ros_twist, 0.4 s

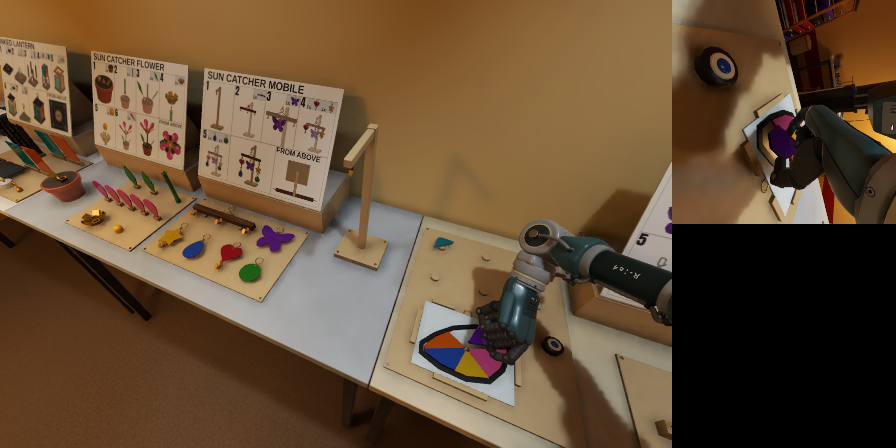R 467 -143 14, -15 48 -87, -95 -32 -1, 22, tips 16 21 106, 17 72 108, 7 45 64, -10 42 58, -22 41 53. Base. Camera 129 29 572, 65 28 -70, 40 -92 0

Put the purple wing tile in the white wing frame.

twist: {linear: {x: 0.001, y: -0.009, z: -0.015}, angular: {x: 0.00, y: 0.00, z: 0.00}}
gripper: {position: 0.007}
thumb: {thumb_x: 0.000, thumb_y: 0.000, thumb_z: 0.000}
index: {index_x: 0.000, index_y: 0.000, index_z: 0.000}
middle: {middle_x: 0.000, middle_y: 0.000, middle_z: 0.000}
ring: {ring_x: 0.000, ring_y: 0.000, ring_z: 0.000}
little: {little_x: 0.000, little_y: 0.000, little_z: 0.000}
cmd_vel: {linear: {x: 0.000, y: 0.000}, angular: {z: 0.000}}
